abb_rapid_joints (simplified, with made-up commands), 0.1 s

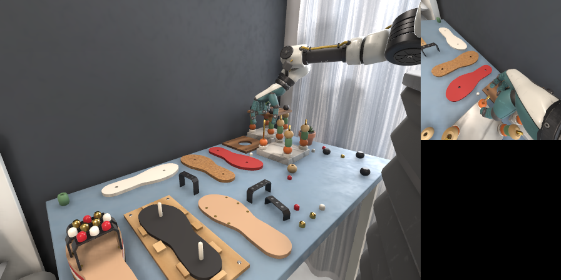R joints 8 58 70 84 -61 -19, 421 -556 135, -6 30 -95, 100 2 -6, 36, tips 15 11 125, 15 81 126, 6 44 69, -10 40 61, -22 40 54. Torso joints 439. Base. Camera 219 235 346, 45 -83 -33, -88 -46 -4
MoveAbsJ [8.1,58.2,70.4,84.2,-60.6,-19.3], v10, fine, tool0;
g_MoveTo 36.1;
Set_thumb [15.0,11.2,124.6];
Set_index [15.1,80.7,125.8];
Set_middle [6.3,43.8,69.3];
Set_ring [-9.6,40.0,60.6];
Set_little [-21.8,39.9,54.2];
Set_torso [438.6];
Set_base [0.0,0.0,0.0];

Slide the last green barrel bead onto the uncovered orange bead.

MoveAbsJ [4.7,62.1,75.6,85.2,-57.4,-10.2], v300, fine, tool0;
g_MoveTo 36.0;
Set_thumb [15.0,11.9,124.6];
Set_index [15.2,81.8,125.7];
Set_middle [6.3,43.7,72.9];
Set_ring [-9.6,39.3,62.2];
Set_little [-20.9,39.0,57.4];
